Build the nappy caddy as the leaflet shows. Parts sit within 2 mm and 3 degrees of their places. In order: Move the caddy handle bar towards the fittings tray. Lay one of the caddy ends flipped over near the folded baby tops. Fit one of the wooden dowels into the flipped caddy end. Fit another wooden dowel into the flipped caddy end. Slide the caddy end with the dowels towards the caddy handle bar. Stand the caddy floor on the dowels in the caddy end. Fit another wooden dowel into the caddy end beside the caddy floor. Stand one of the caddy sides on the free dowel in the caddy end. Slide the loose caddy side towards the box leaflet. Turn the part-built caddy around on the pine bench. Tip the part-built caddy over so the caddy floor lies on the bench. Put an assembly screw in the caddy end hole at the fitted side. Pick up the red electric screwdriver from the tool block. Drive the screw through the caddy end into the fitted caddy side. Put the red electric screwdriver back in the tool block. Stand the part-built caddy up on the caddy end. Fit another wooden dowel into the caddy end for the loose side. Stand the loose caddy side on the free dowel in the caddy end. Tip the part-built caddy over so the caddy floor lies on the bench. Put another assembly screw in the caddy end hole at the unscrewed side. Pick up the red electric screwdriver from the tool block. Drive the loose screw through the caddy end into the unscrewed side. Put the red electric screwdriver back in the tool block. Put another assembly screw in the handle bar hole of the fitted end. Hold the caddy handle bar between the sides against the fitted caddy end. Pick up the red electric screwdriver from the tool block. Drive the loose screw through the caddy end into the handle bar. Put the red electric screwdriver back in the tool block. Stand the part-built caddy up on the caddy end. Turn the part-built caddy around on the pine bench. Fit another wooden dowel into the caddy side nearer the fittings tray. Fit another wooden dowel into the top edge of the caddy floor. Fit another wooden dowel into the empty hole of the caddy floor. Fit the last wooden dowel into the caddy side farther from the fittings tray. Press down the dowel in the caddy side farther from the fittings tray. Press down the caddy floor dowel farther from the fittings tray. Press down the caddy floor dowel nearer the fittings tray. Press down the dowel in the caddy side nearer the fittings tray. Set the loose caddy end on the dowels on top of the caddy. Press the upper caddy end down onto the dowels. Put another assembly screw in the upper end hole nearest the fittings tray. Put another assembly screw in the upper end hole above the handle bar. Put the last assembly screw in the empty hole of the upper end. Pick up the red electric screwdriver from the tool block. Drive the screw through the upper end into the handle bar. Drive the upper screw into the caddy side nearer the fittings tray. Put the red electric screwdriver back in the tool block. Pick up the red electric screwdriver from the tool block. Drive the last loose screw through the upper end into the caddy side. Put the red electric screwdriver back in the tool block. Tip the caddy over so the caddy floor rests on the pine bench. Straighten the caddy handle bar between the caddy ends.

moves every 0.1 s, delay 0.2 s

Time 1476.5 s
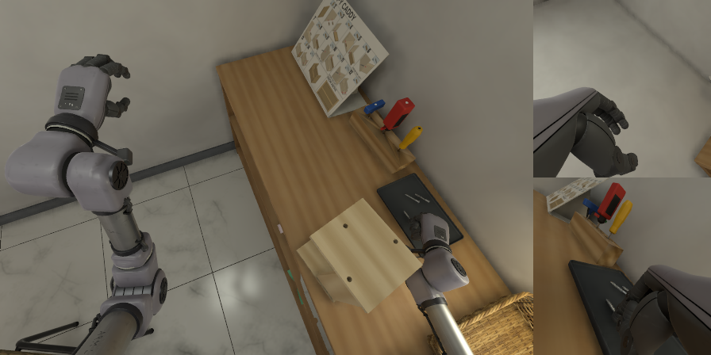C566 R619694290509594534540466585000t521544580i520546624m505544574r489540566l473537559e598635175 L424590338498567574490574433037t515479624i523428625m505427625r487428622l466426610e426643243 E500566

R502498502
R502491504
R506483509
R514485520
R521494529
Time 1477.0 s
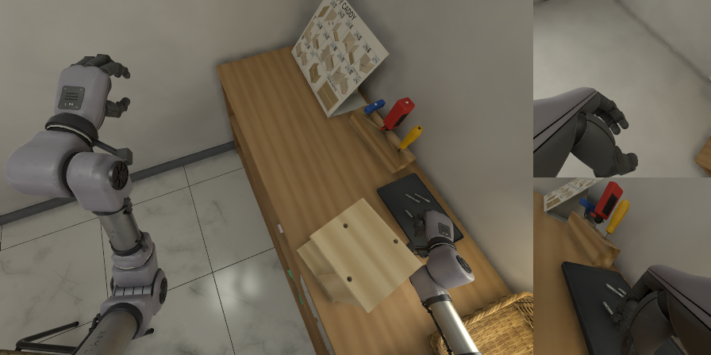C566 R622690292509594534540466585000t521544580i520546624m505544574r489540566l473537559e601633177 L424590338498567574490574433037t515479624i523428625m505427625r487428622l466426610e427643243 E500566

R525499535
R525500535
R526501534
R523503531
R514510519
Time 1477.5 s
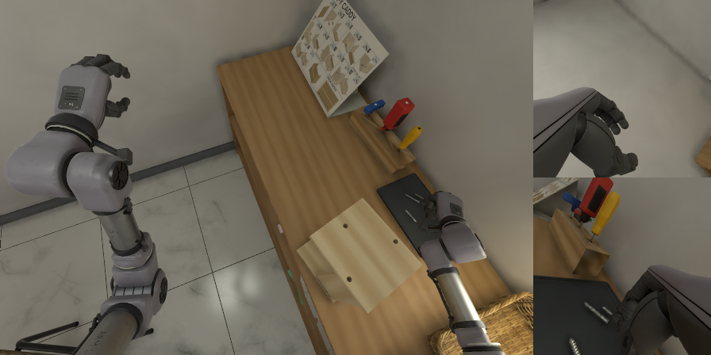C566 R634689309508594534540466585000t521544580i520546624m505544574r489540566l473537559e602637194 L424590338498567574490574433037t515479624i523428625m505427625r487428622l466426610e427643243 E500566

R505516507
R498513497
R496505494
R496501492
R496500492
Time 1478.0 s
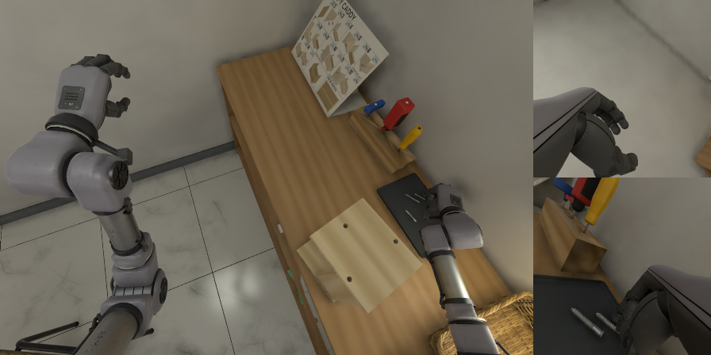C566 R637693312509594533540466585000t521544580i520546624m505544574r489540566l473537559e599639200 L424590338498567574490574433037t515479624i523428625m505427625r487428622l466426610e427643243 E500566

R497500495
R499499498i500502501
R500490500
R499480497
R495472488
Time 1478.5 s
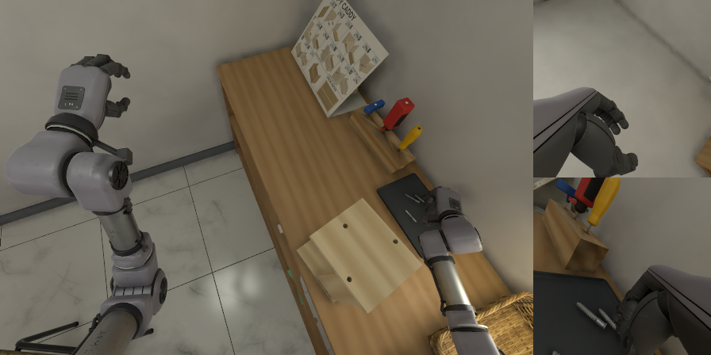C566 R636692310509594534541466585000t521544580i520547625m505544574r489540566l473537559e600639197 L424590338498567574490574433037t515479624i523428625m505427625r487428622l466426610e426643243 E500566

R490470479i500499500
R488473475
R489479479
R492483485
R494487489
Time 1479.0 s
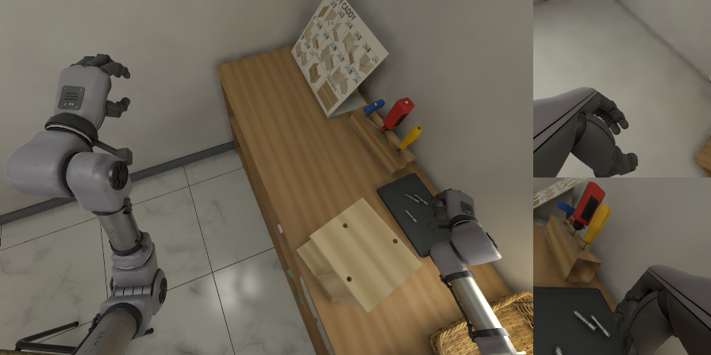C566 R631679301509594533541466585000t521544580i520546624m505544574r489540566l473537559e611628185 L424590338498567574490574433037t515479624i523428625m505427625r487428622l466426610e426643243 E500566

R497494494
R498498498
R499500500
hold
R500498501
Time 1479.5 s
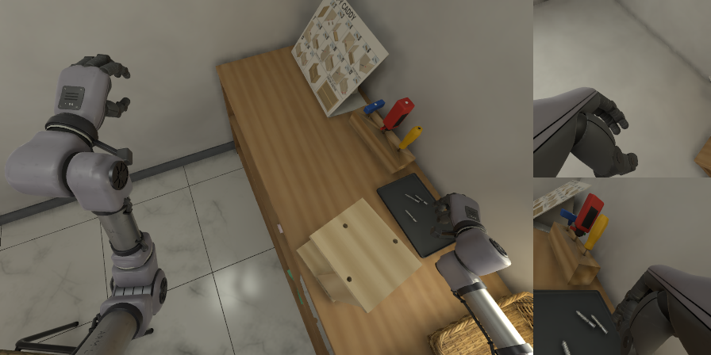C566 R629675298509594534541466585000t521544580i520546624m505544574r489540566l473537559e615622181 L424590338498567574490574433037t515479624i523428625m505427625r487428622l466426610e426643243 E500566

R497485508502499499500
R492469517504497498500
R489454524506496497500
R486446526507496496500
R484443526507495496500
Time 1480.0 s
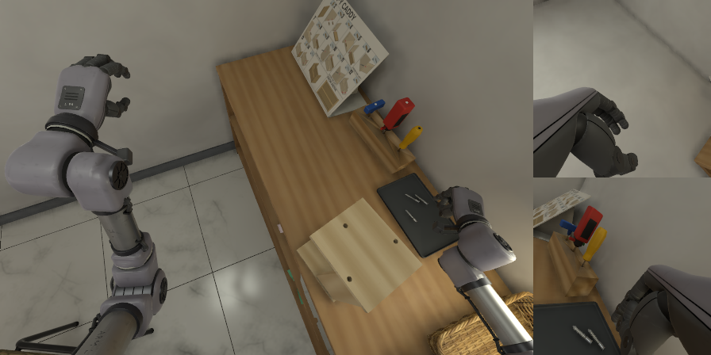C566 R627664304510592538537461584000t521544580i520546624m505544574r489540566l473537559e618619184 L424590338498567574490574433037t515479624i523428625m505427625r487428622l466426610e426643243 E500566

R483442526508495496500
R483441525508495496500
R483440524509495496500
R483441522509494496500
R483441521509494495500
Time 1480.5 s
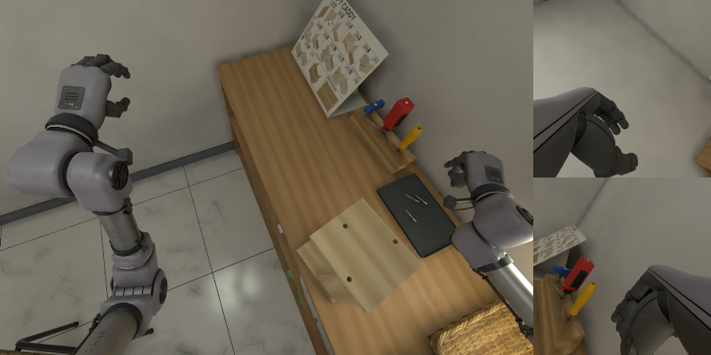C566 R619634318513585551526447581000t521544580i520546624m505544574r489540566l473537559e625611193 L424590338498567574490574433037t515479624i523428625m505427625r487428622l466426610e426643243 E500566

R482440520509494495500
R481440519509495496500
R481440517509495495500
R481440516510494495500
R480438514510493495500
